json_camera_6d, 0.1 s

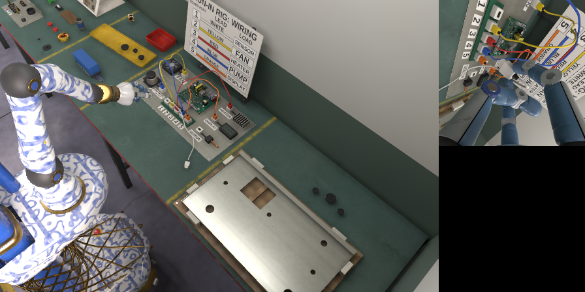R -293 -211 1486, 62 -11 78, 43 -78 -45, 23, tips 0 29 103, 15 1 147, -15 0 147. Base. Camera 2118, 0 -56 -83
{"arm": {"position": [-0.293, -0.211, 1.486], "rotation": [-0.656, -0.616, 0.436, 0.432, -0.780, -0.453], "gripper": 0.023, "thumb": [0.000, 0.029, 0.103], "index": [0.015, 0.001, 0.147], "middle": [-0.015, 0.000, 0.147]}, "base": [0.000, 0.000, 0.000]}

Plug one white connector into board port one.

{"arm": {"position": [-0.318, -0.221, 1.534], "rotation": [-0.660, -0.615, 0.431, 0.430, -0.780, -0.454], "gripper": 0.008, "thumb": [0.000, 0.029, 0.103], "index": [-0.002, -0.001, 0.139], "middle": [0.002, -0.001, 0.140]}, "base": [0.000, 0.000, 0.000]}
